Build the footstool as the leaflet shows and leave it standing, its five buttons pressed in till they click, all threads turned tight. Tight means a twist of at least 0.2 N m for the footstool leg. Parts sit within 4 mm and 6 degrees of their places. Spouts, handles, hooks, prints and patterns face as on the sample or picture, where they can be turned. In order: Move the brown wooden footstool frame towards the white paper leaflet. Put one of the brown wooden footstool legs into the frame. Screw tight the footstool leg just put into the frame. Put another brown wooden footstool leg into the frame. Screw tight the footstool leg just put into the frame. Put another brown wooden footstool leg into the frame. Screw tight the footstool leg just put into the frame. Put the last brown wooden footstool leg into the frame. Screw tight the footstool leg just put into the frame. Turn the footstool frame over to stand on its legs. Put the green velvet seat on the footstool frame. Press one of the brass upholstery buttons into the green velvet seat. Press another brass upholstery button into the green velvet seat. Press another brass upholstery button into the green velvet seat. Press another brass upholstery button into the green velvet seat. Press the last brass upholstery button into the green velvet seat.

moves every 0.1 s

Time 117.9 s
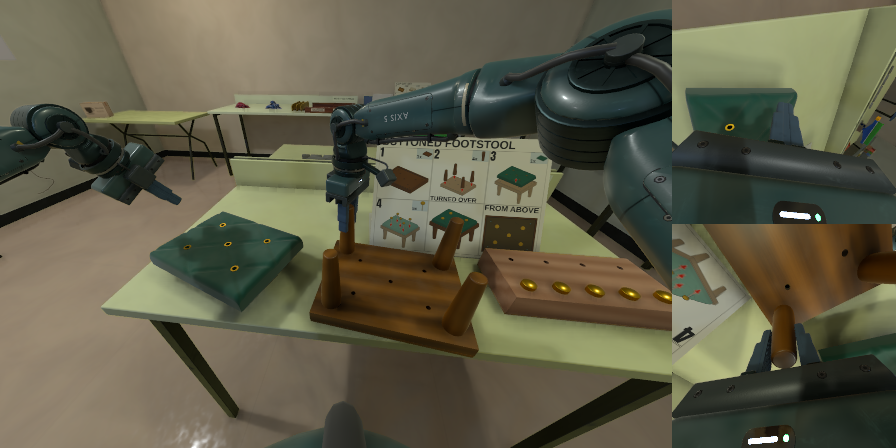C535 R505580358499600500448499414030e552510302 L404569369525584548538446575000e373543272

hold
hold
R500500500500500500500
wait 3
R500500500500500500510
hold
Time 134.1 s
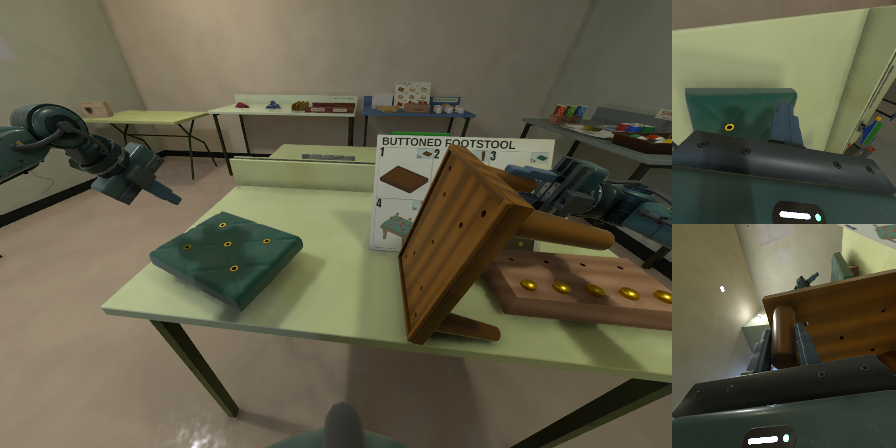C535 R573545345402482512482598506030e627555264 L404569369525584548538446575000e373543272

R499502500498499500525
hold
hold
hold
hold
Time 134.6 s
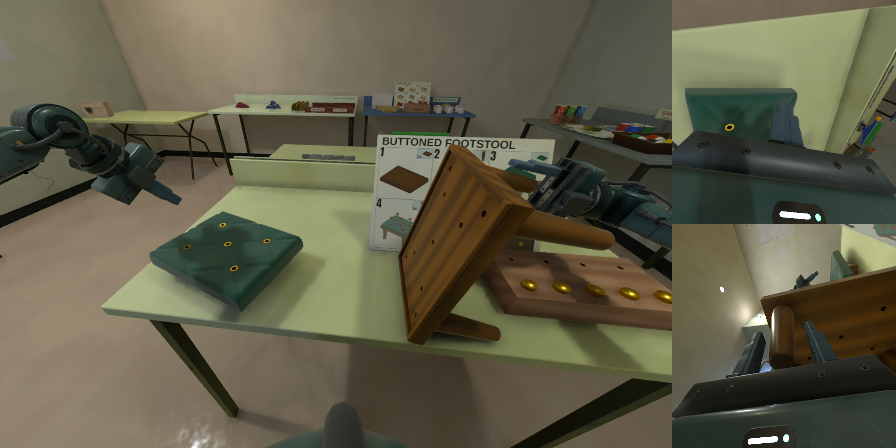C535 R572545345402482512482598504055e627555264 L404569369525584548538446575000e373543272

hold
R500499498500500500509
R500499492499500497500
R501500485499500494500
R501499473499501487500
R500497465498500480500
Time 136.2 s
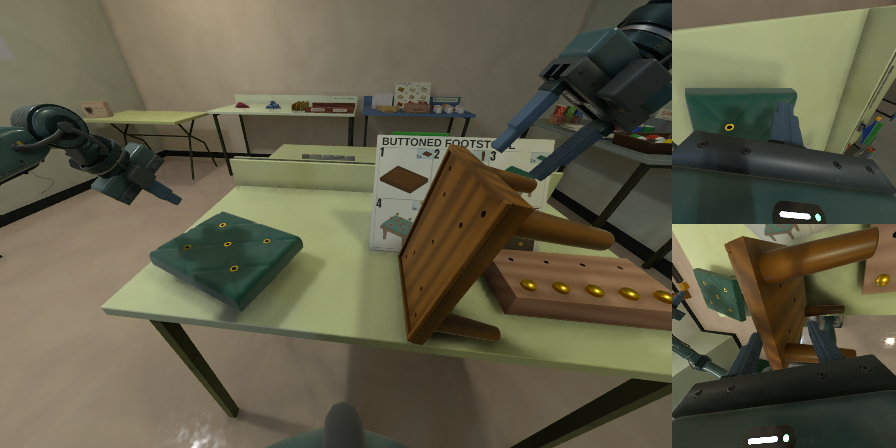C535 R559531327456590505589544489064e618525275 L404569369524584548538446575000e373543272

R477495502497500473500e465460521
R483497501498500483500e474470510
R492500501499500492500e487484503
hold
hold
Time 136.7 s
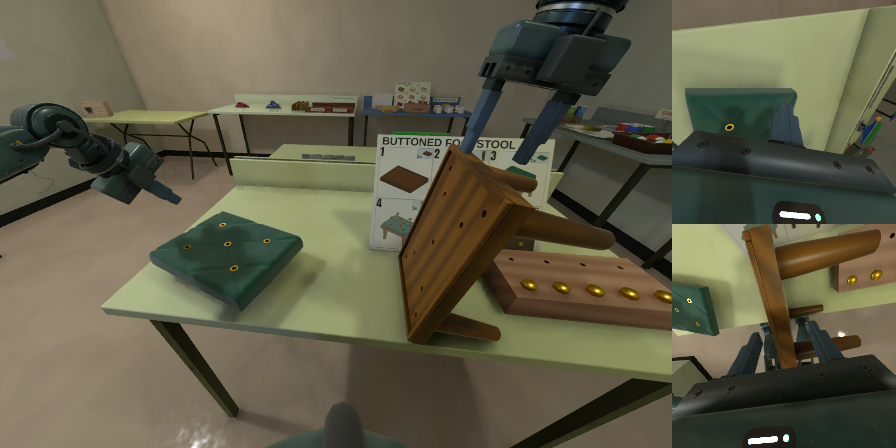C535 R552529328484599502598516488064e607512280 L404569369525584548538446575000e373543272

hold
R496510501500501500500e502500498
R493520502500502500482e503500497
R491532503500502501500e505506499
R491538502500502501500e506512502
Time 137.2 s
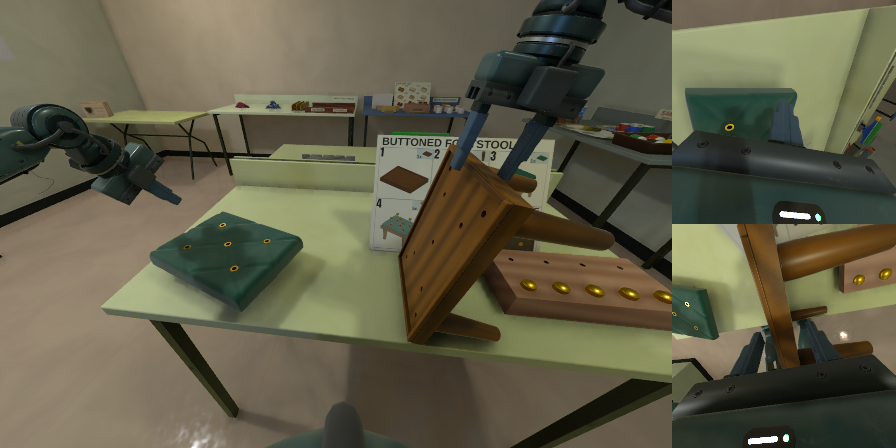C535 R549537329483599502598517486054e608513280 L404569369525584548538446575000e373543272

R493536501e506512502
R495526501
R498514500
R499505500
hold
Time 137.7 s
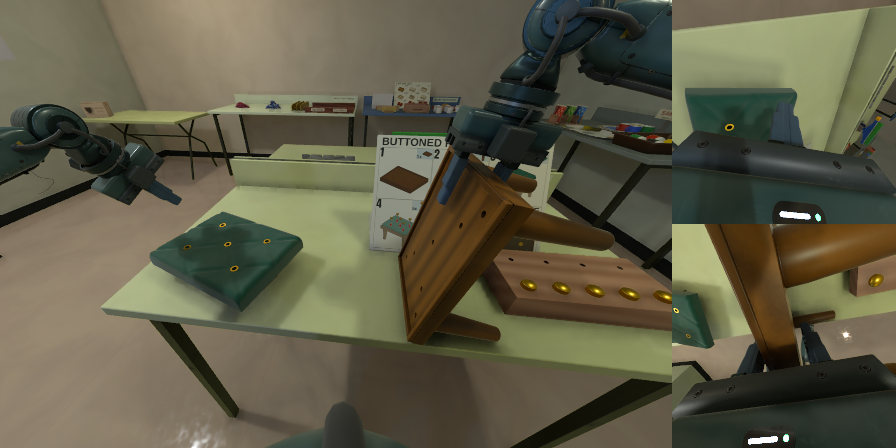C535 R547549329483599502597517485046e610517280 L404569369525584548538446575000e373543272

R500500500500500500460
R500500500500500500460
R500500500500500500460
hold
hold
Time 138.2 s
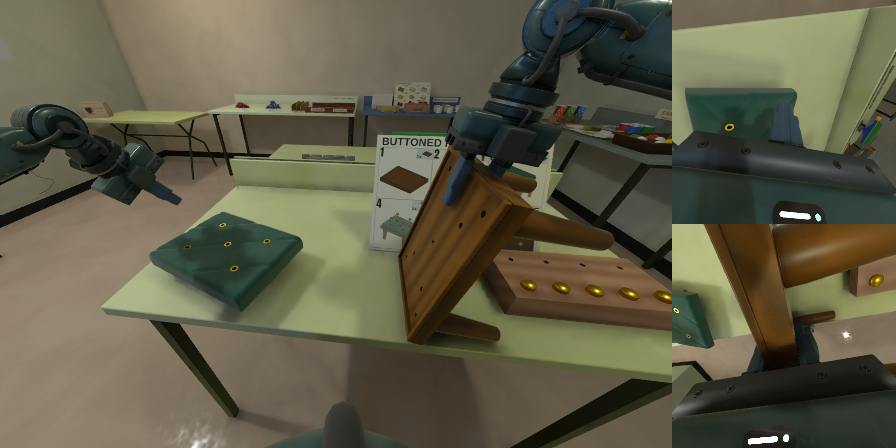C535 R547549329483599503597517485029e610517280 L404569369525584548538446575000e373543272

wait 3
R500495500
R500489500
R500482501501500504500
R499478500502500509500
R500477500503501513500
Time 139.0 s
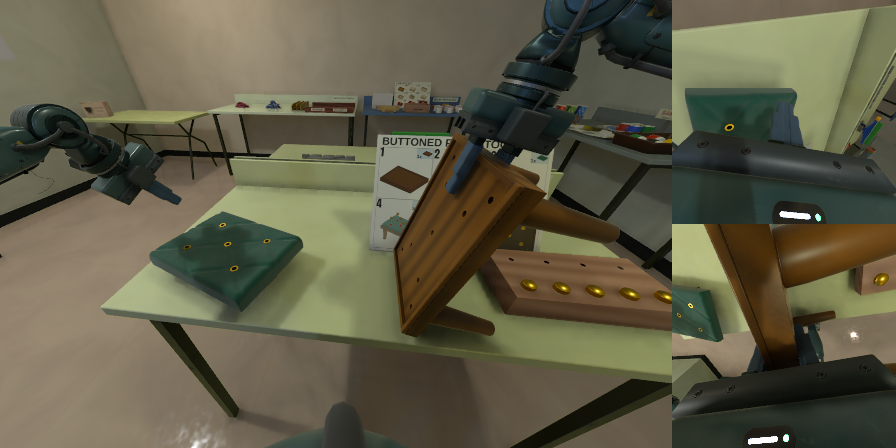C535 R547543329474597504595526485029e611517279 L404569369525584548538446575000e373543272

R501482501503501514500
R500486501503501516500
R500490501503501517500
R500493500503501519500
R501495500504501521500
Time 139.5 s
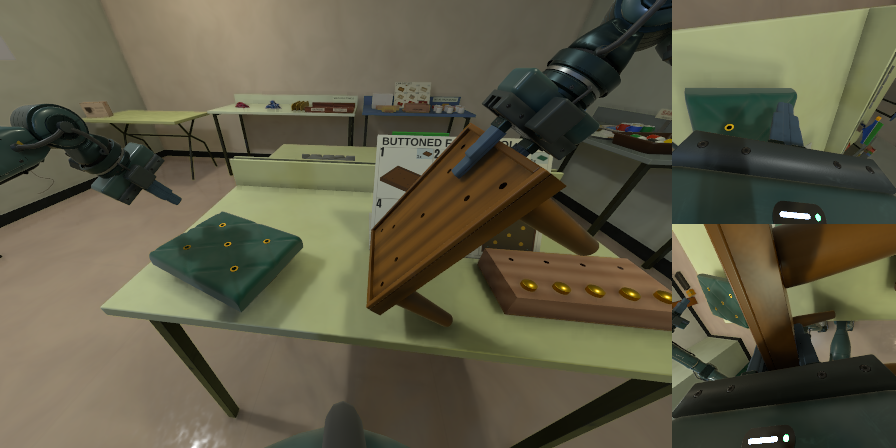C535 R547539330446584509582555486029e618524273 L404569369525584548538446575000e373543272

R501499501504502522500
R502502501504502522500
R502508501504501523500
R502511501504501524500
R502515500504501524500
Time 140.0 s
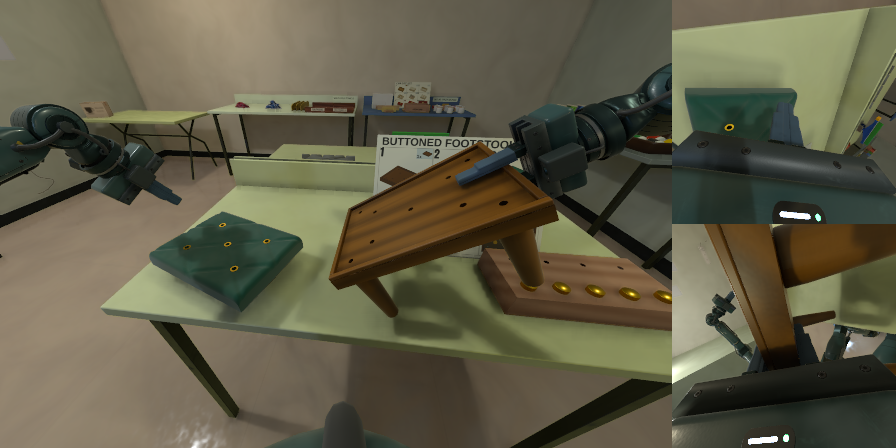C535 R548543331420558516557581489029e628538262 L404569369525584548538446575000e373543272

R502518500504501523500
R503521500504501522500
R503523500504501522500
R503523500504501520500
R503523500504501519500
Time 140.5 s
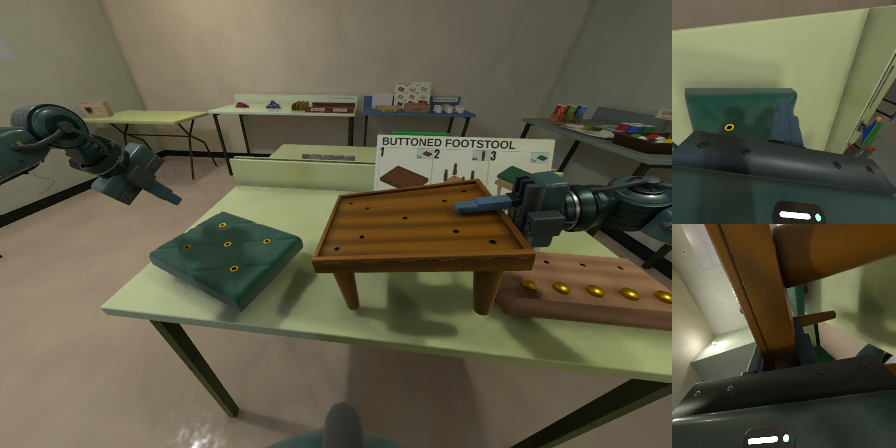C535 R549557331404520521520598496029e631548252 L404569368525584548538446575000e373543272

R503522500503501517500
R502521499503501515500
R501516499502500511500
R500510499502500509500
R500506499
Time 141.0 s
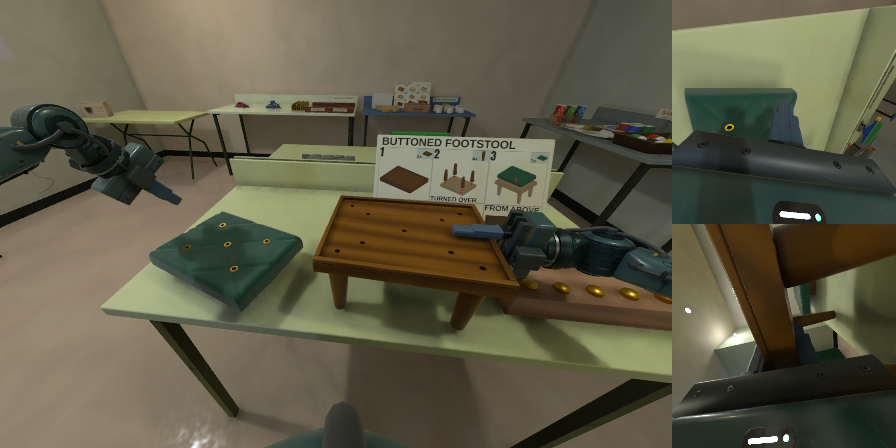C535 R550568332403503523503600499029e632553251 L404569368525584548538446575000e373543272

R500506499
R499505498
R498506498e499501504
Re500497502
hold
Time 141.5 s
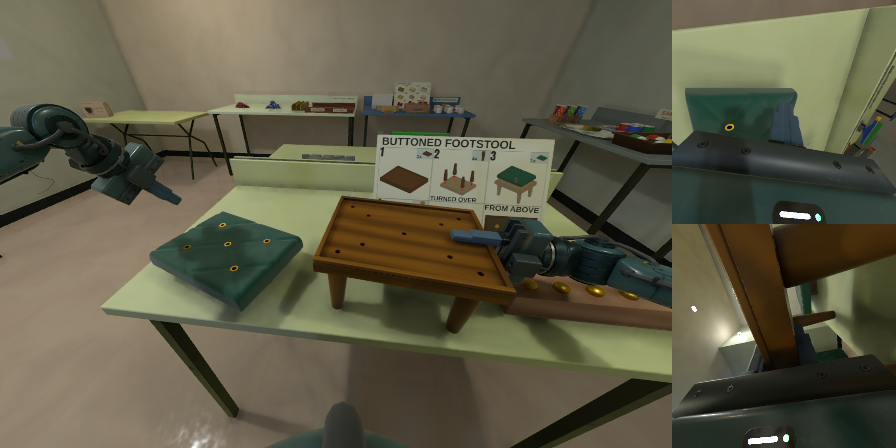C535 R551570332403500523500600500029e631553251 L404569369525584548538446575000e373543272

hold
hold
R500499500500500500500
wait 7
R500500500500500500519
hold
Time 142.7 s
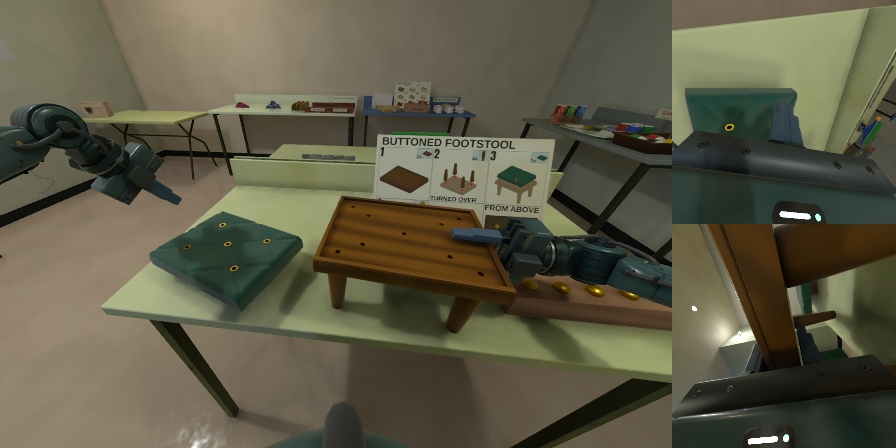C535 R551569332403500523500600500038e631553251 L404569369525584548538446575000e373543272

hold
hold
R502501499
R509502497
R520503495
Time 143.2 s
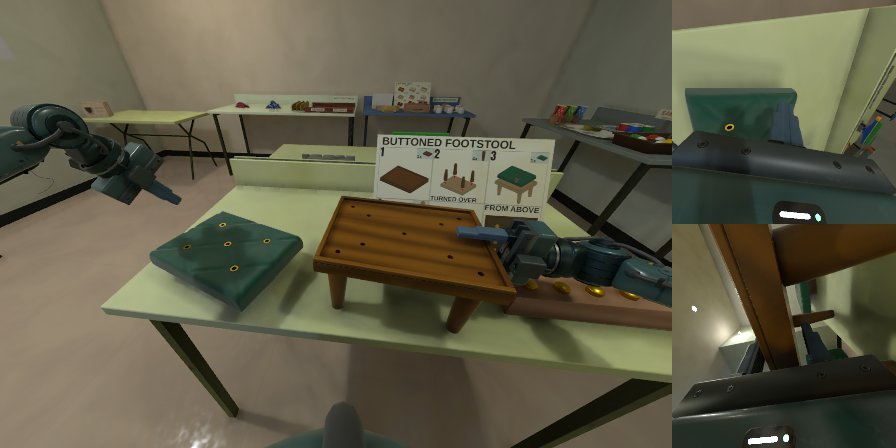C535 R553570331403500523500600500048e632552251 L404569369525584548538446575000e373543272

R538502492
R549499489501499499460
R543493489504496492460
R529485492507493484460
R514475495512490475462
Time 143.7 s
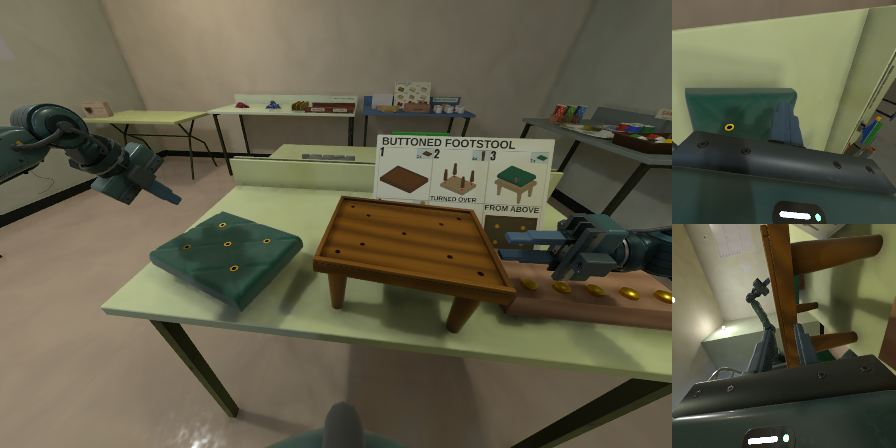C535 R572566326402514517515599508024e633550243 L404569369525584548538446575000e373543272

R504470498515488468500
R496472501516488466500
R488479503515488467500
R474488507516487466500
R461495511517486464500e486480544
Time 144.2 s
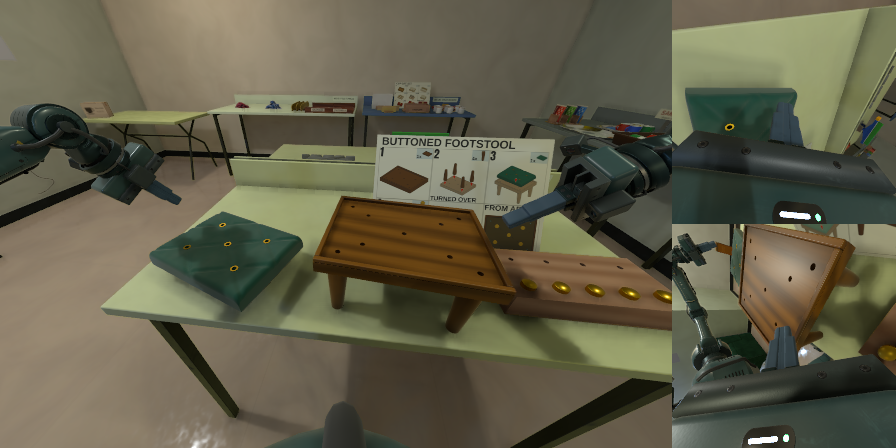C535 R565555328425565508562566542000e631545254 L404569369524584548538446575000e373543272

R452500514517486464500
R449503515517487464500
R448504516517487465500
R447503516517487465500
R446502514516488468500
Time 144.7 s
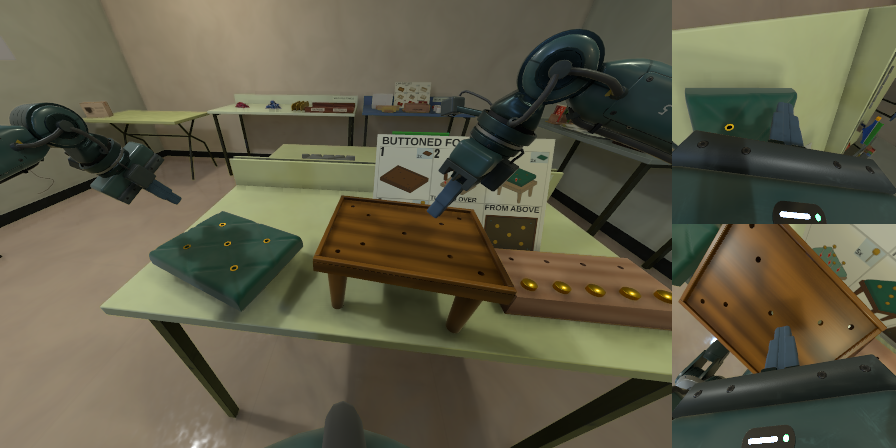C535 R538556335476595521571503570000e614530282 L404569369524584548538446575000e373543272

R445502510514489471500
R442502505512491476500e435467535
R439502500510492480500
R437502495509493482500
R437503493508494484500
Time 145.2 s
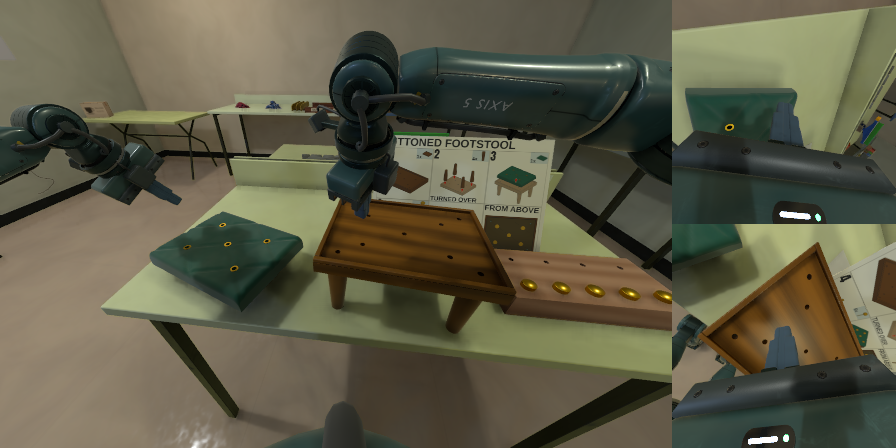C535 R510557337507593537555465576000e579515300 L404569369524584548538446575000e373543272

R436504493508494485500
R436505494507494486500
R440511495505495489500
R447515496504497493500
R461515498502498497500
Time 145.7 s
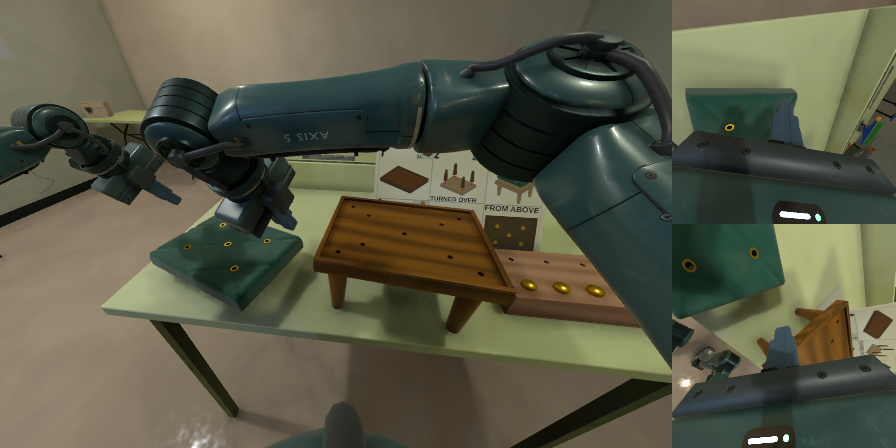C535 R476563334525584548538446575000e540512301 L404569369524584548538446575000e373543272

R475512499
R489507500
hold
hold
R501501500500500500500 L500501500
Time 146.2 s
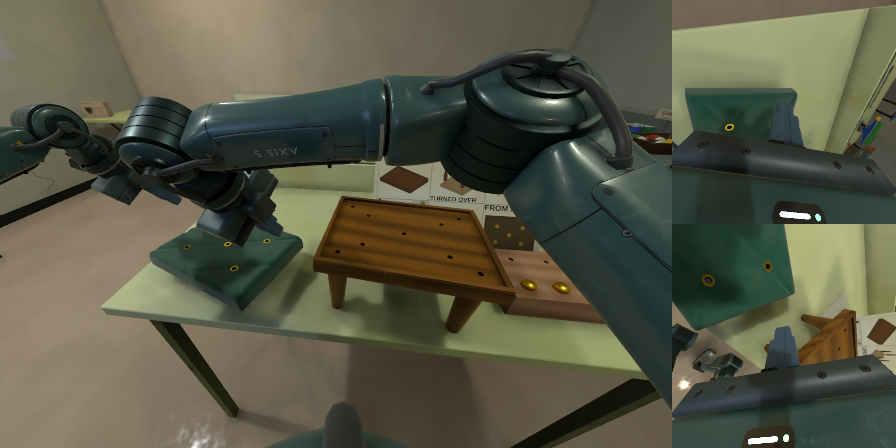C535 R472565334524584548538446575000e533515300 L404569369525584548538446575000e373543272

R500509500 L499508500
R500520500 L499518500
R499536501 L498532500
R499547501 L497541499500499500500
R498546501 L498540499
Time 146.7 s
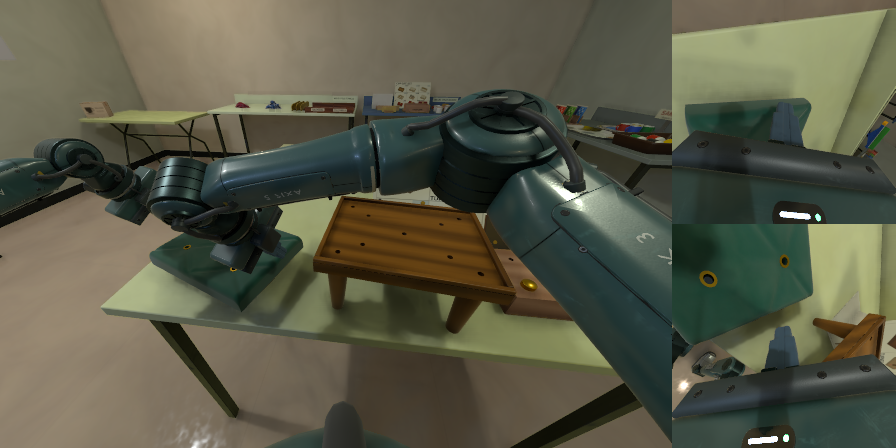C535 R472581334525584548538446575000e532521302 L403583368524584549537446575000e372547270

R498539501 L500532499
R496524502 L503519498
R494511503 L505509497
R492503504 L507502496
R492501504 L508501496
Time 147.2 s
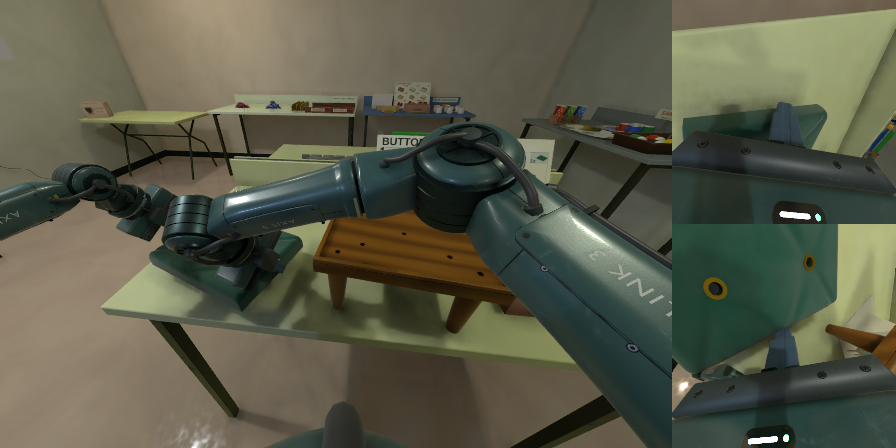C535 R470590335525584548538446575000e528527303 L404590367523584549537446575000e371549269

R492500503 L509500497
hold
hold
hold
R493494503 L511494497
R493486503 L511486497
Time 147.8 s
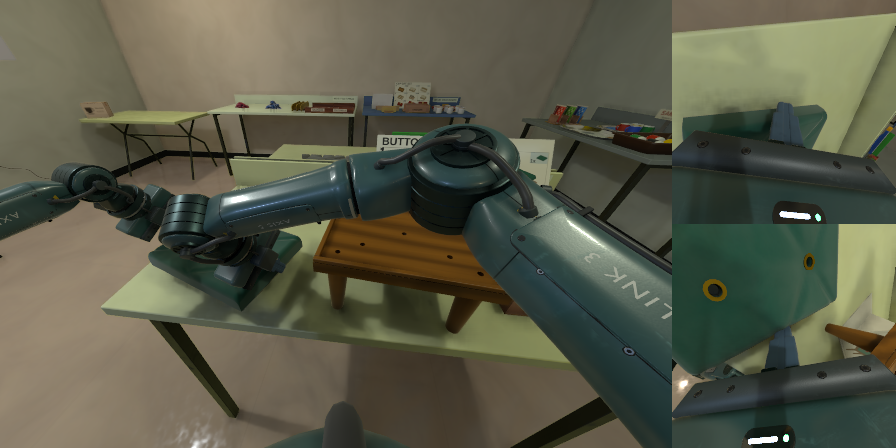C535 R469590335527584547538446575000e527527303 L404590367521584550537446576000e371549268

R493471503 L511472497
R493459502 L512460497
R493450502 L512451498
R494447502 L513448497
R498448502 L516450496e506483510
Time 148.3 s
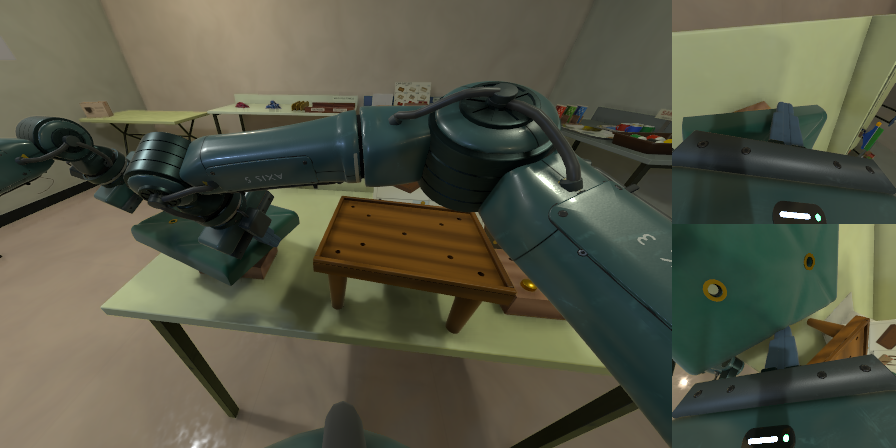C535 R469570335527584547537446575000e529518300 L404570367521584550536446576000e372544270

R504454502 L522455495499502498500
R513464501501497503500 L531464493500501498500
R523474500501496503500 L540474490500501498500
R534485499501495503500 L551484488499500498500
R542492498501495503500 L558492486499500497500
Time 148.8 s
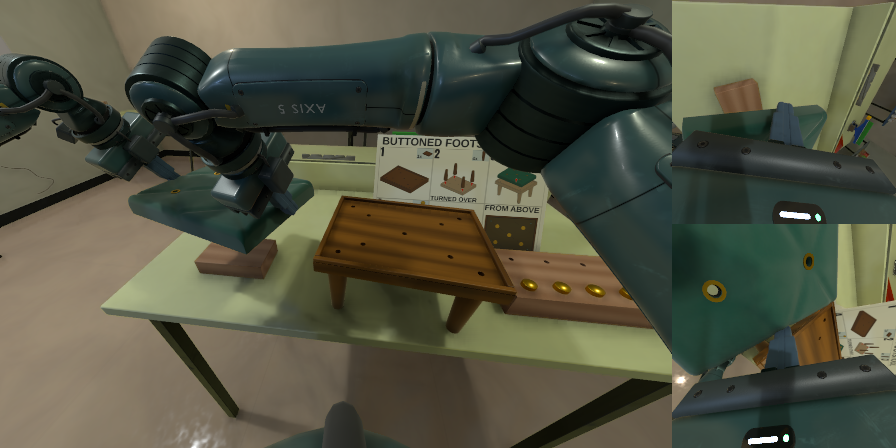C535 R479555335526584548536446576000e542509300 L413555365520584551534446577000e375538275

R546496498501495502500 L562497485499499498500
R546498497501495502500 L562498484500499498500
R547499497501494503500 L563499483500499498500
R547499497501494503500 L563499483499500497500e518488521
R547499497501494503500 L564499483499500497500
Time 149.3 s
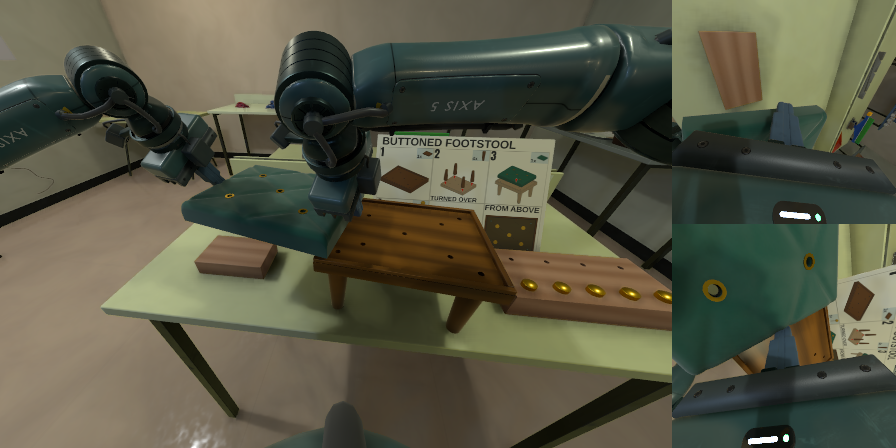C535 R510554333522584550530446578000e572509299 L442554359516584552529446579000e381535283

R546498498501495503500 L563499483499499497500
R546498498501495502500 L563500483499499497500
R547498498501494502500e552510475 L564499483500500498500
R546499497501494503500e551512471 L563499483500500498500
R546498497501494503500 L564498482500499497500
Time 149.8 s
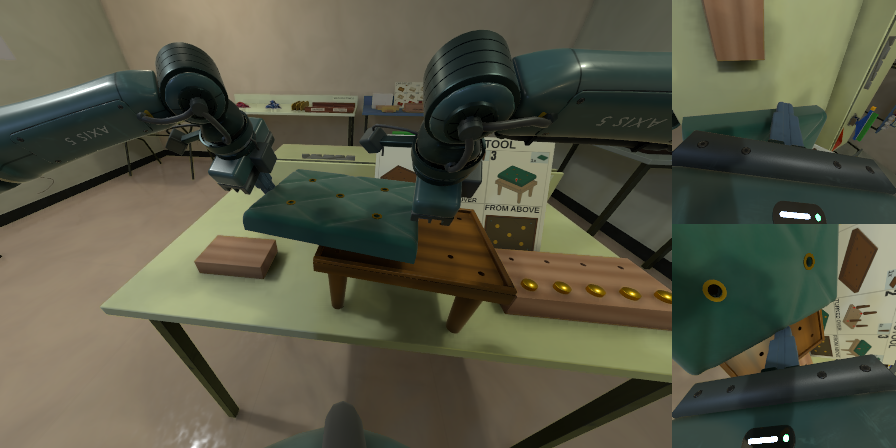C535 R535554331520584551526446580000e601514287 L466555353512584553524446581000e395529296

R545498497501494503500 L563499482500499497500
R544499498501494502500 L562500483500500497500
R537503498501494502500 L556502485500500497500
R528506498 L547506487
R512509499501496503500 L532509490500502497500
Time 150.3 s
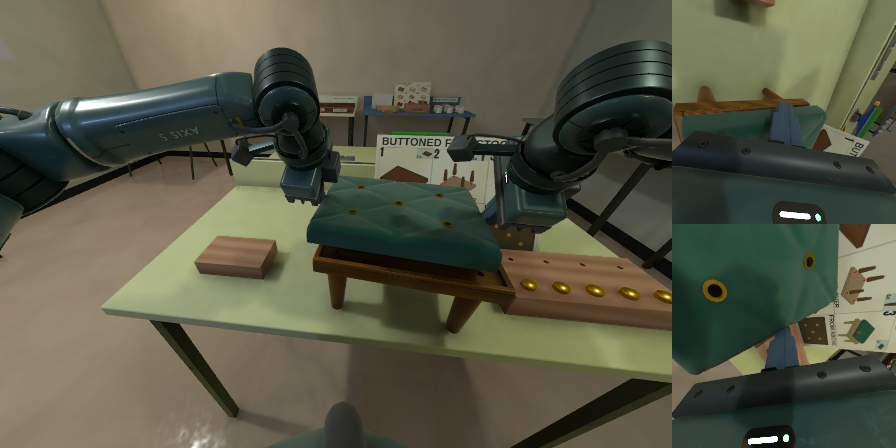C535 R561556330516584552521446581000e620525270 L491556347509584553519446582000e414524306

R499509500 L520510493
R492506501 L513506494
hold
hold
hold
R492500500 L514500496
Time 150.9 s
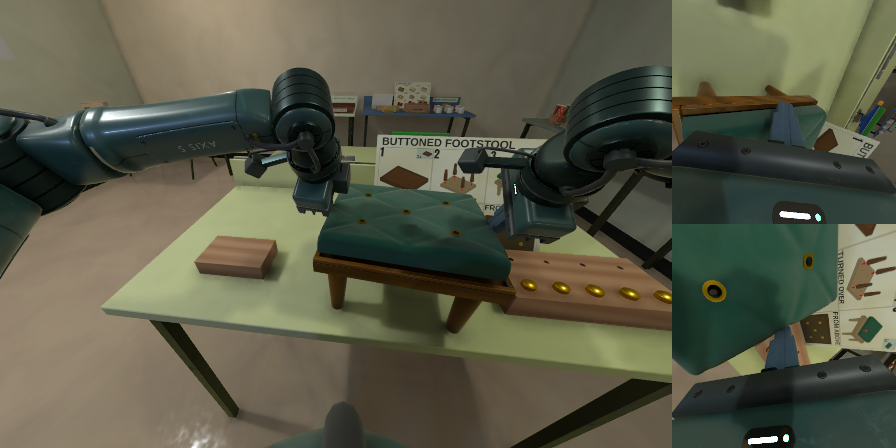C535 R565560329516584552521446582000e623528268 L494560346508584554518446582000e416526307

R494503500501498502500 L515503496
R494505500 L515505496
R492506501 L513506496
R491506501 L512506495
R490506501 L512506495
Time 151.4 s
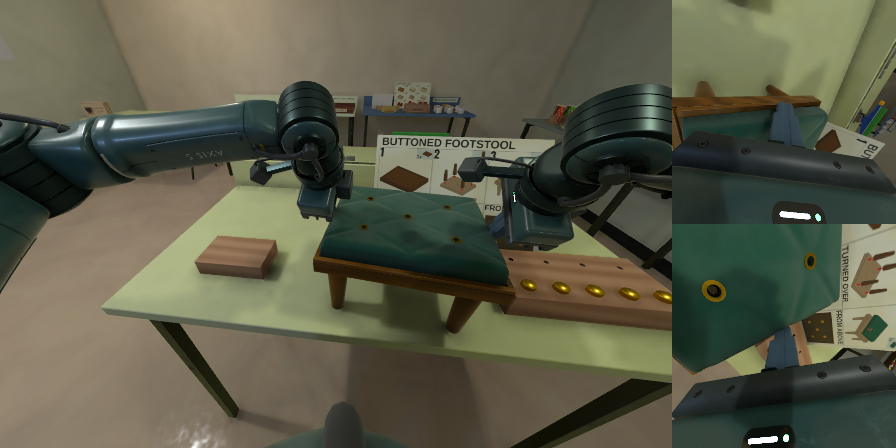C535 R566562329517584552521446581000e623529268 L496563346509584554518445582000e417527307

L512506495
hold
L512506495498504498500
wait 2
R491503501 L511503495
R490500501 L511500495
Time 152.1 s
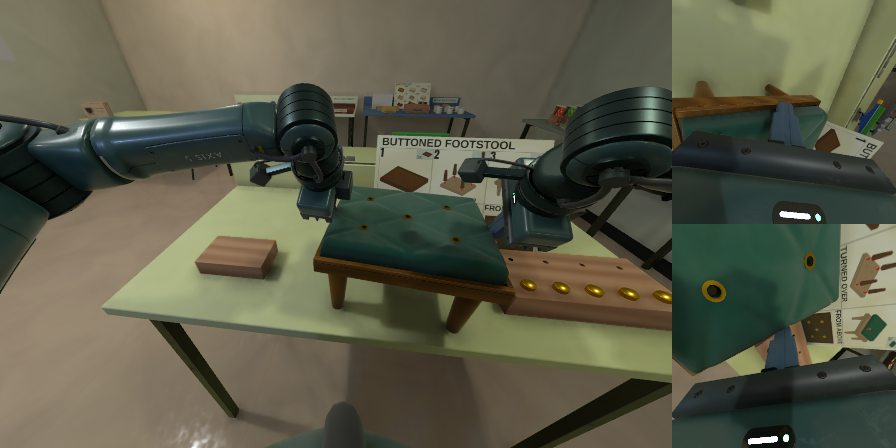C535 R566562329517583553521445581000e624529268 L496563347509583555518445581000e417527307

R490499500 L511499494
hold
R490499499 L511500494
R490501500 L511501494
R490503500 L511503494
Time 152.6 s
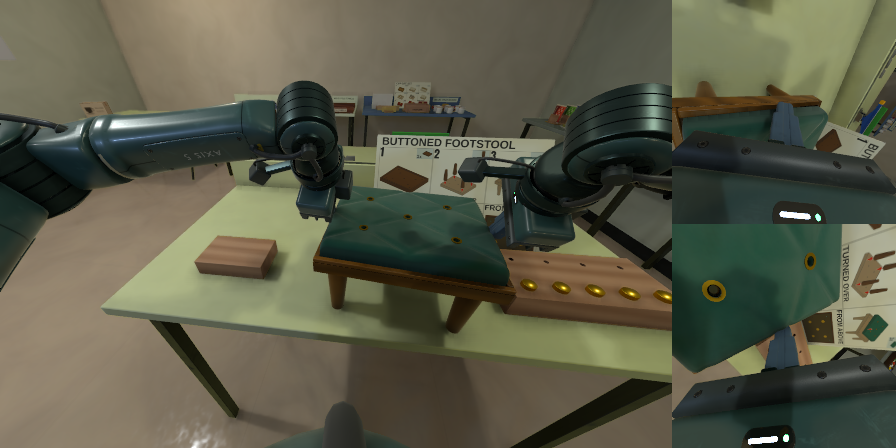C535 R566562329517584552521445581000e623529268 L495563346509584554518445582000e417527307

R490505500 L511506494
R491504501 L512504495
hold
hold
R496502499 L506502496
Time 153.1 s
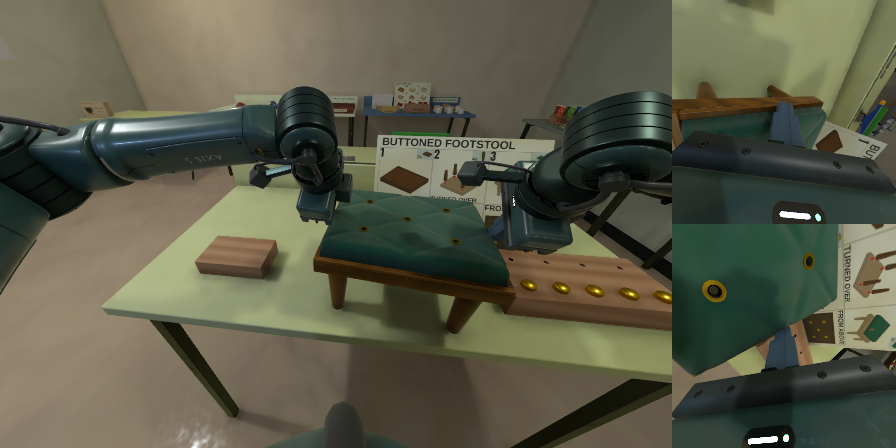C535 R566563329517584552521445581000e624530268 L496564346509584554518445582000e417527307

R502502498 L501502498
R508502496500498503500 L494502500
R515501496500501503540 L485500503499501499540e485501494
R517499497501507508540 L479495505500500499540e480498491
R517499498501514514538 L473490507500500500540
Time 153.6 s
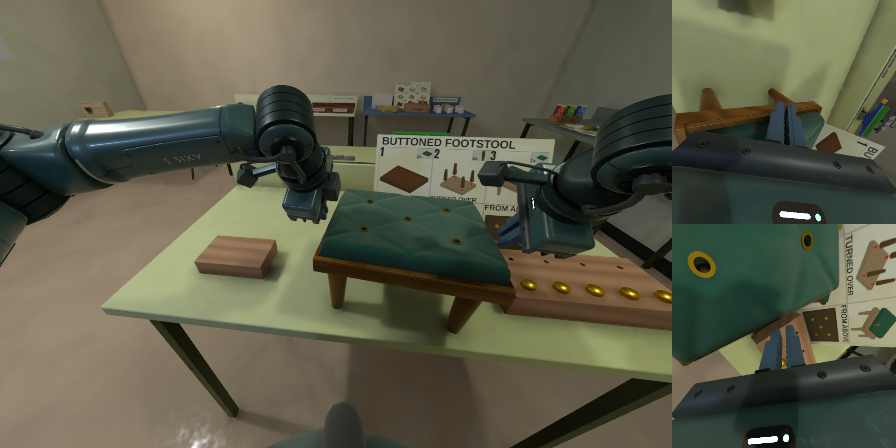C535 R571564327512584553526446580012e628533261 L490563346512584553519446582007e410528305

R518499498502521521500 L463483510500500500540
R519499499502526525500 L454477512500500500540
R519499499502528527500 L450474512500500500534
R519499499502528527500 L453476511
R519499500502527527500 L465482509
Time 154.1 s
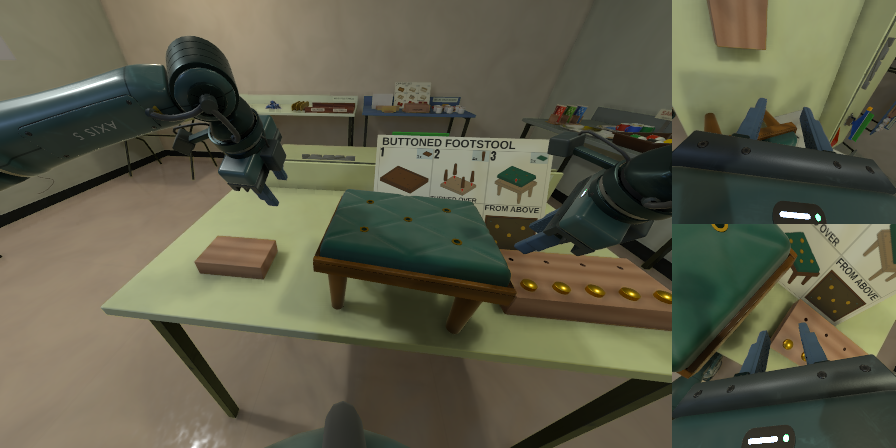C535 R580563326499585553573464558041e632541247 L470553351513584553519445582048e395528295

R519500500502526525500 L479489506
R517506500502523522500 L490495503
R515514500502518517500
R512530500501511511500 L500500500
R510541499
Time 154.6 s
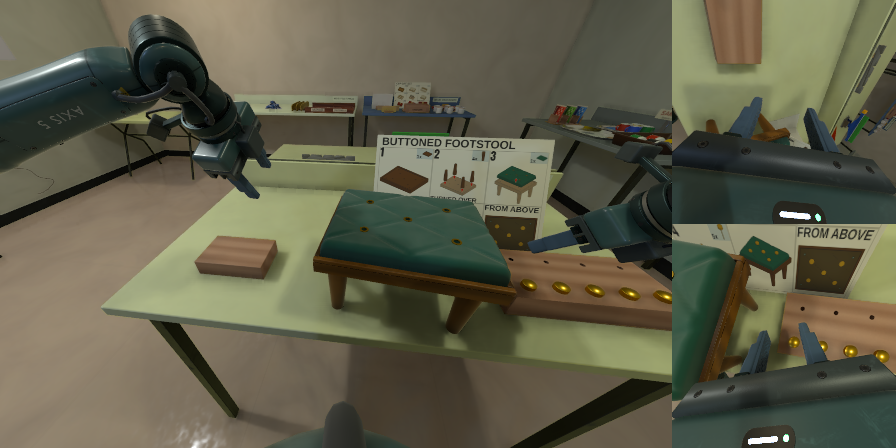C535 R589569327488580559598499521041e634547233 L462549353513584553519446582059e392528293

R507537499500501501500
R504525499
R502512500e499504497
Re499503500
R500500500
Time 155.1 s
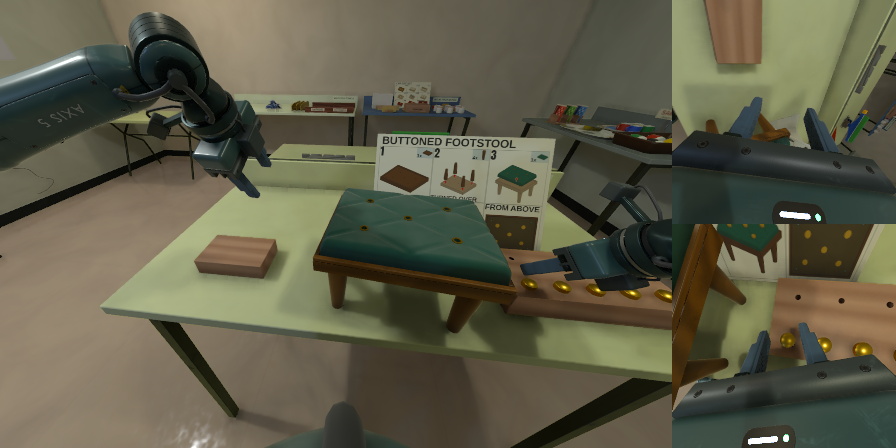C535 R591580326488580559598500520041e634548229 L462549353512584553519446582059e392528293

hold
R500501500
R500506499
R500511499500500500496
R500515498
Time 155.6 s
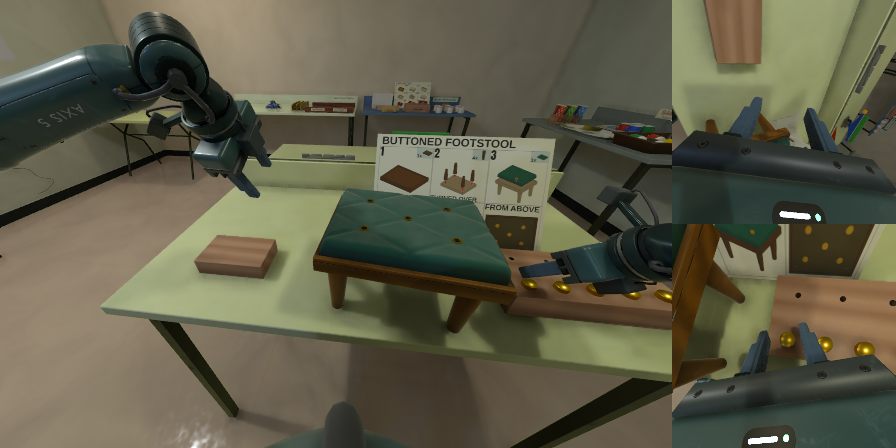C535 R591583326488580559598500520037e634549229 L462549354512584553519445582059e392528293

R500516499
R500514499
R500510500
R500506500
hold
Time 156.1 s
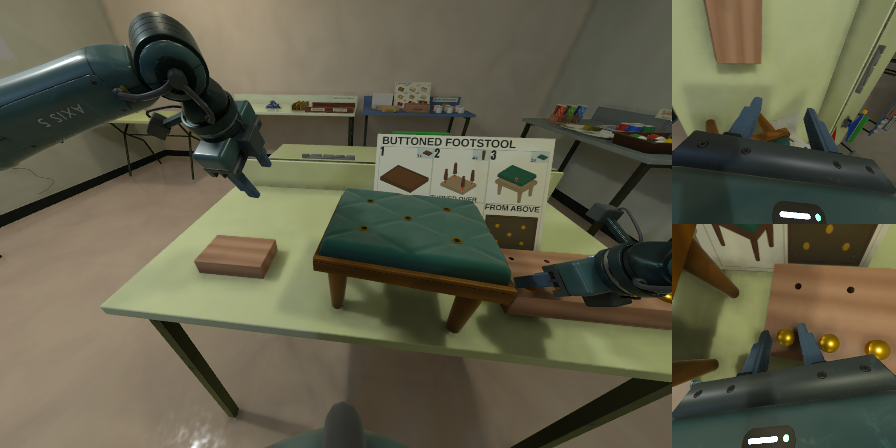C535 R591589326488580559598500520037e633549228 L462549353512584553519446582059e392528293

hold
R500500500500500500463
hold
hold
hold
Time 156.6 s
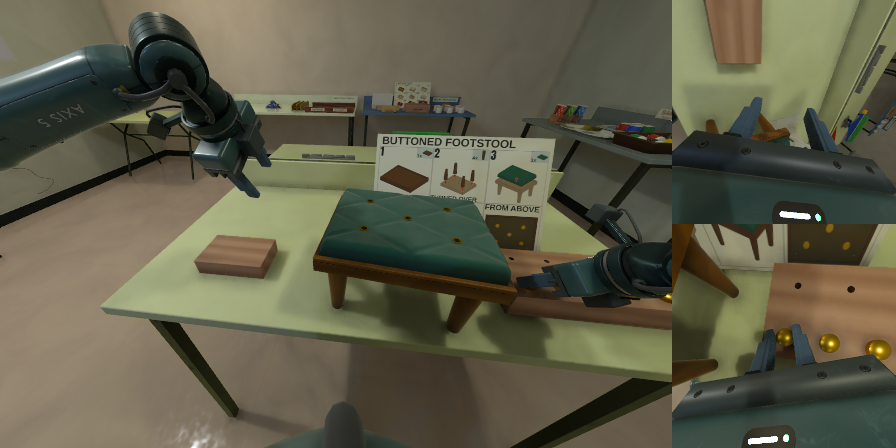C535 R591589326488580559598500520023e633549228 L462549354512584553519446582059e392528293

hold
hold
R500491500
R500481500
R500469500
R500459501
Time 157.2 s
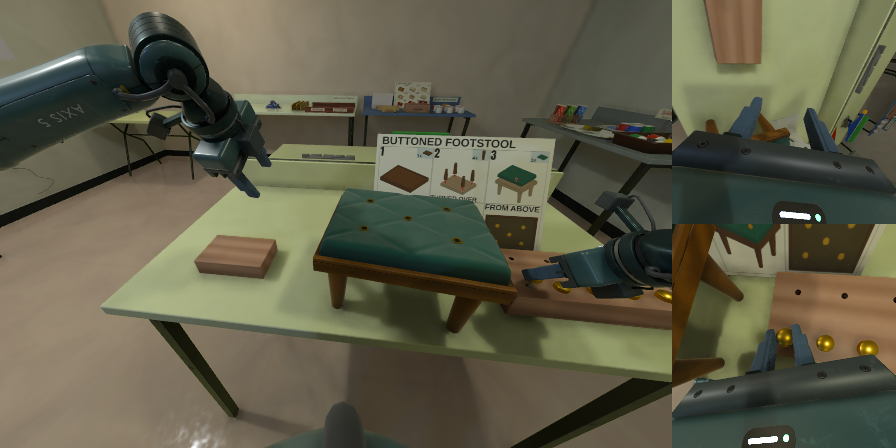C535 R591582326488580559598500520022e633548228 L462549354512584553519446582059e392528293

R497455501500498500500
R492454503500495500500
R483452506500488500500
R473448508500482500500e497482533
R466448509500478500500e495476537
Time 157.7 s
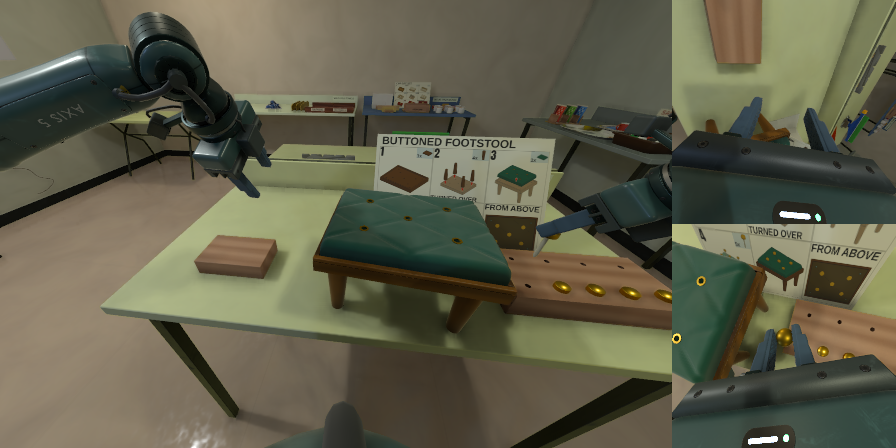C535 R585557328479580556593500536022e633544240 L462549353512584553519446582059e392528293

R462451511500477500500e492471538
R456464513500480500500
R449478516500484500500
R443491518500487501500
R440499519500490501500
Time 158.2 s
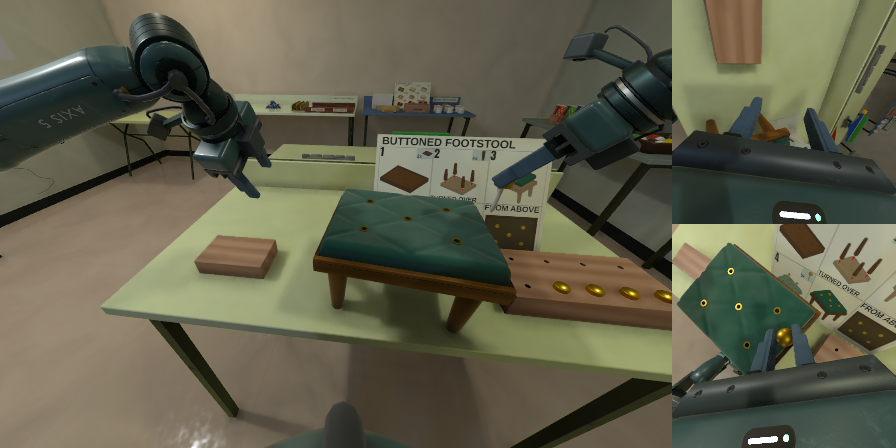C535 R563540334463580546578500563022e627530261 L462549354512584553519446582059e392528293

R438503520500491500500
R437503520501490500500e471482541
R440502519501491501500e469484537
R446502517501492501500e468488534
R460502513501494500500
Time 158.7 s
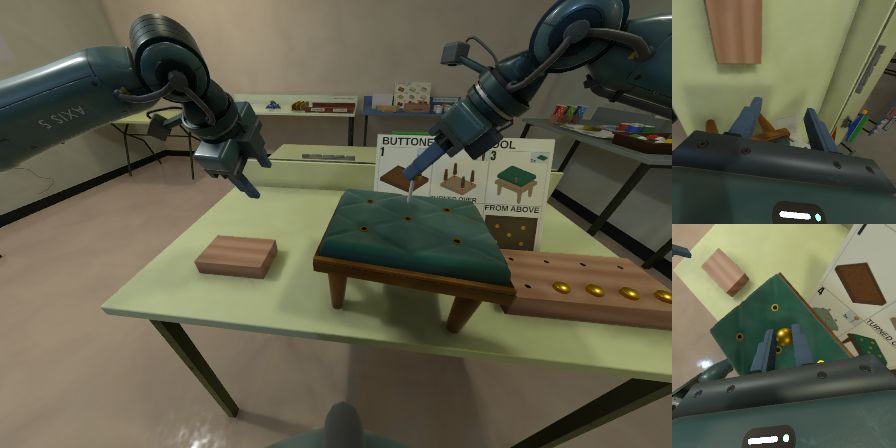C535 R528541345454580538564500576022e611521282 L462549353512584553519446582059e392528293

R474501509501496500500
R489500504500498501500
R497500501
hold
hold
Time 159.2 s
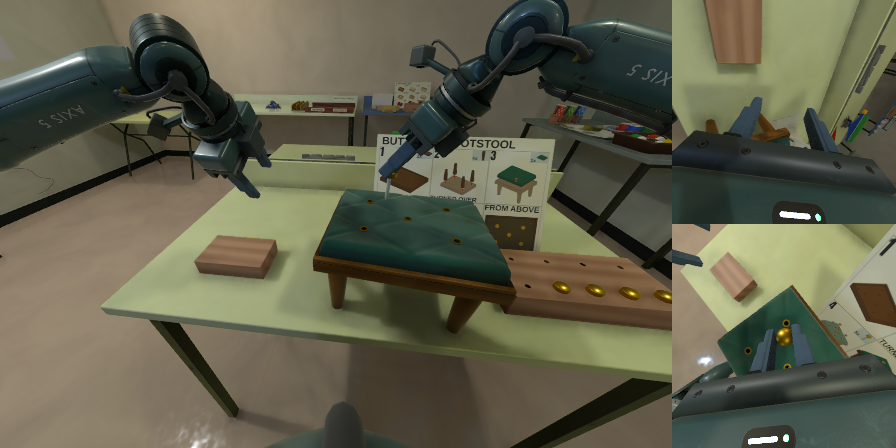C535 R521542347452580536561500579022e606521287 L462549353512584553519446582059e392528293

R494502505
R488504510
R484507513
R485509512501500500500
R490512507
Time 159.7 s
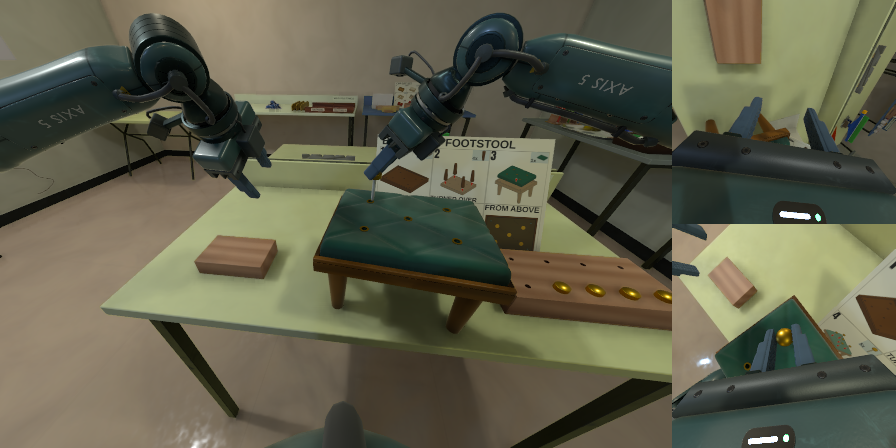C535 R515545352453580537561500579022e601521291 L462549353512584553519446582059e392528293

R496514502
R499519500
R501524500
R501524500
R501520500
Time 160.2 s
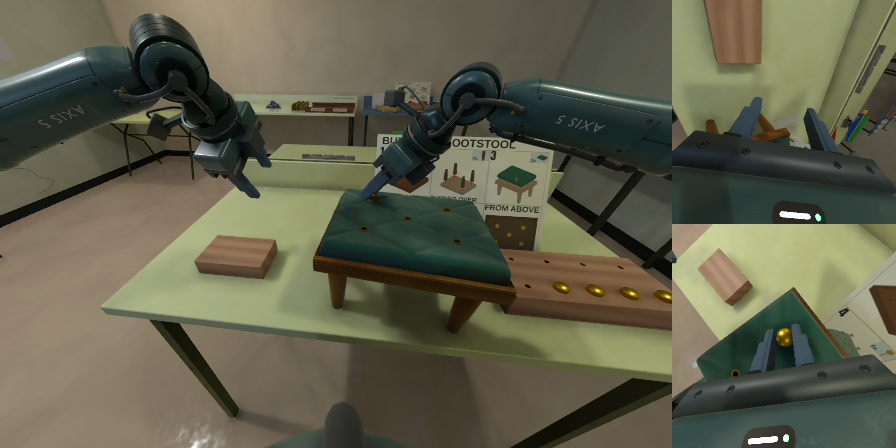C535 R515556352452580537561500579022e602525292 L462549353512584553519446582059e392528293

R500517500
R500516499
R500518499e501502500
R500522499
R500523499
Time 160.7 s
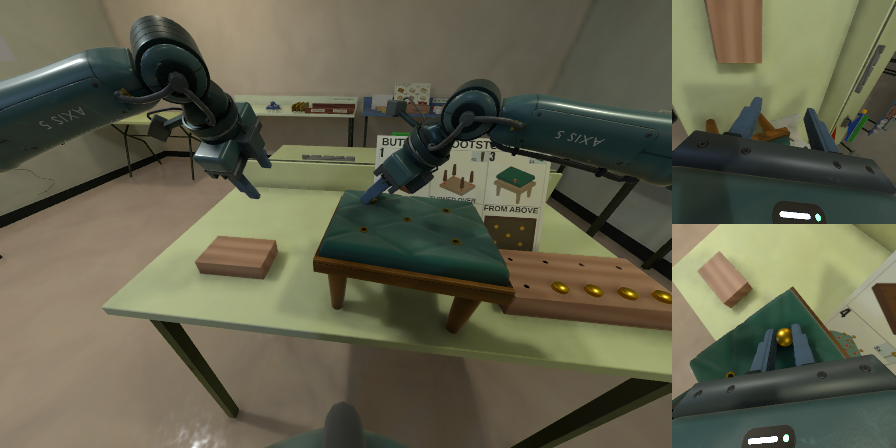C535 R515558353450577540562499579022e604527292 L462549354512584553519445581059e392528293

R500522499
R500517499
R500510499
R500504499
R500499499
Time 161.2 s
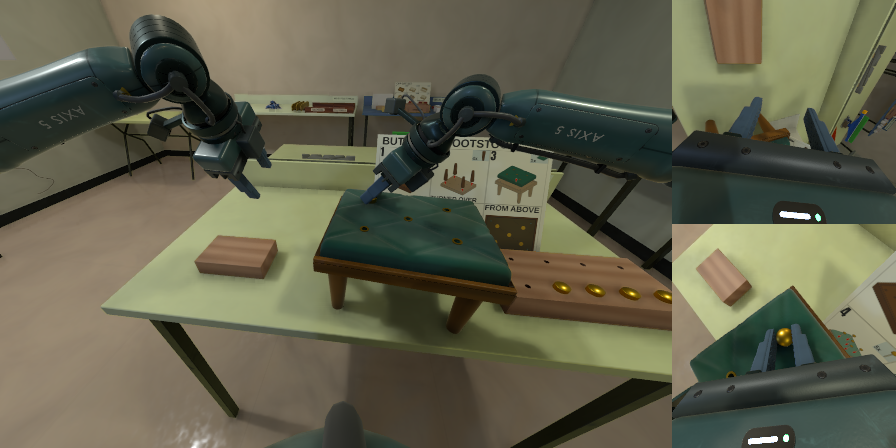C535 R515557353452579538562499579022e603526291 L462549354512584553519446582059e392528293

R500498499
hold
hold
R500498499499500500514
hold
hold
